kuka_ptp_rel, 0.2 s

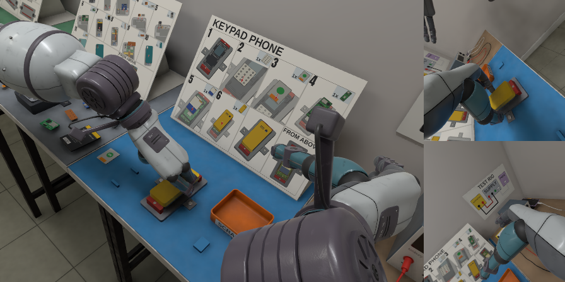R joints 78 64 -16 143 -136 87 -50, 664 -257 293, 66 60 -45, 63 -77 -11, 119, tips 21 -14 152, 30 130 154, 6 130 155. L joints 117 49 -83 125 77 -53 -18, 638 12 44, 35 0 -94, 0 100 0, 37, tips 22 -16 153, 22 -92 154, 8 -54 92. Torso joints 277. Camera 321 -302 586, 59 43 -68, 65 -75 9

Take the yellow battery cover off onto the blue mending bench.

L: PTP_REL {A1 -0.10, A2 0.00, A3 -0.03, A4 -0.04, A5 -0.08, A6 0.06, A7 -0.05}
L: GRIP(34.7)
L: SET_thumb({thumb_x 0.0, thumb_y -1.7, thumb_z 0.1})
L: SET_index({index_x -0.5, index_y -4.2, index_z 0.5})
L: SET_middle({middle_x 0.0, middle_y -0.5, middle_z 1.3})
